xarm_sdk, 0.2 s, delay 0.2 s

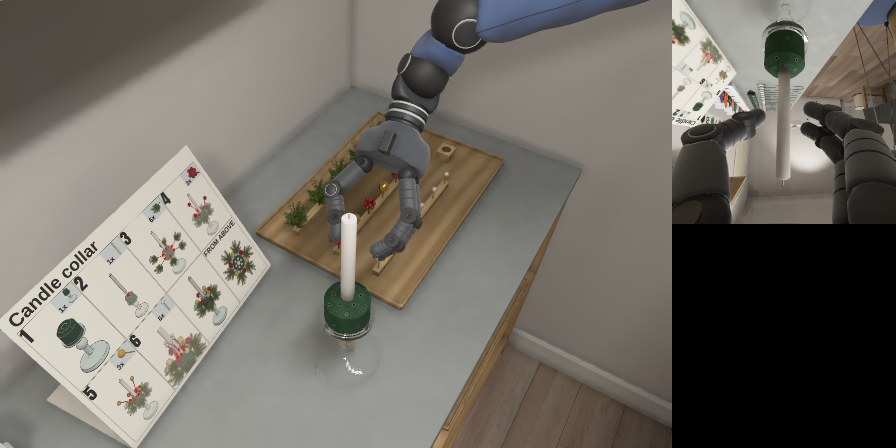R 710 -357 286, -2 81 -58, -100 0 4, 48, tips 0 -36 176, 15 35 178, -15 35 178. Base. Camera 483 142 898, 32 -60 -73, -88 -47 0
arm.set_servo_cartesian([710.5, -356.6, 285.7, 176.3, 54.3, -93.1])
arm.set_gripper_position(269)
arm.move_thumb(0.0, -36.0, 176.5)
arm.move_index(15.2, 34.9, 178.2)
arm.move_middle(-15.2, 34.5, 178.0)
base.move(0.0, 0.0, 0.0)

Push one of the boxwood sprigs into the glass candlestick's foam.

arm.set_servo_cartesian([716.4, -431.1, 288.3, 172.3, 44.5, -111.8])
arm.set_gripper_position(403)
arm.move_thumb(0.0, -48.6, 176.4)
arm.move_index(15.2, 46.9, 178.1)
arm.move_middle(-15.2, 46.3, 177.8)
base.move(0.0, 0.1, 0.0)
